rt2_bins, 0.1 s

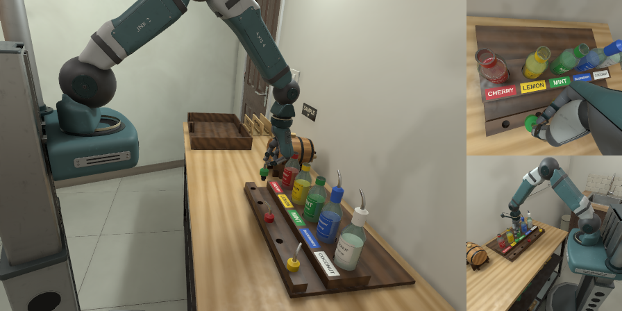R 550 -102 183, -16 58 -80, 20 -77 -60, 0, tips 16 38 124, 16 56 126, 6 45 63. Base. Camera -22 -701 540, 53 75 -39, 83 -55 8

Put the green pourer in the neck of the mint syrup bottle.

0 130 119 136 128 128 164 255 128 128 128 128 128 128 128 128 128 128 128 128
